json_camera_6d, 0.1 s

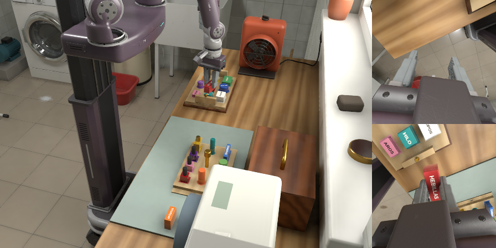R 98 -161 1436, -1 81 59, 86 31 -41, 23. L 104 -478 1758, -2 81 59, -80 35 -50, 60. Base. Camera 1722, 1 -80 -60
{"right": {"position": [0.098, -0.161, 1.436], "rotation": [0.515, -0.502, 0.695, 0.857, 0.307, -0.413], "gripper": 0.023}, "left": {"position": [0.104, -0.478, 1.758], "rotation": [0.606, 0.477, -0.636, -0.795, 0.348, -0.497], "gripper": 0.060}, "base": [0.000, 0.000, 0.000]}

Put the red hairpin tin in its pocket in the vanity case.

{"right": {"position": [0.104, -0.189, 1.482], "rotation": [0.454, -0.532, 0.714, 0.891, 0.280, -0.358], "gripper": 0.000}, "left": {"position": [0.104, -0.478, 1.758], "rotation": [0.606, 0.477, -0.636, -0.795, 0.348, -0.497], "gripper": 0.060}, "base": [0.000, 0.000, 0.000]}
